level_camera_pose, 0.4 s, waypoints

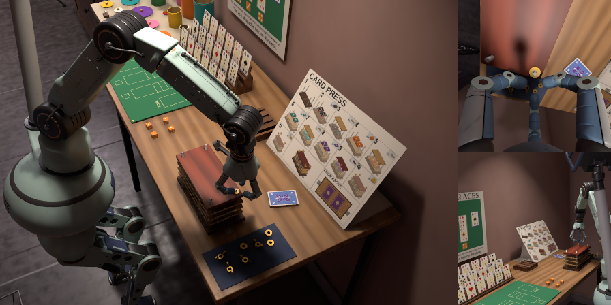R 30 936 788, -1 100 5, 97 0 26, 28, tips 0 -22 132, 19 11 132, -19 11 133. Base. Camera 1079, 0 71 71, 100 0 0
R507734447499600505597500526028t500500500i500500500m500500500 B500500500

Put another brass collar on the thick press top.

R519745436501600502595500468028
